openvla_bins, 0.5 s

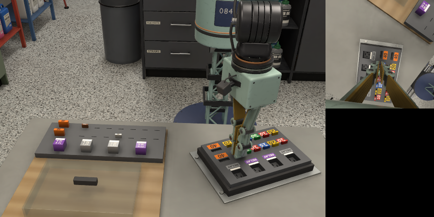R 199 103 927, 1 84 55, -36 -51 78, 4. Base. Camera 659, 0 -84 -55

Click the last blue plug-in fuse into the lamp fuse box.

128 127 127 128 128 128 0 128 128 128
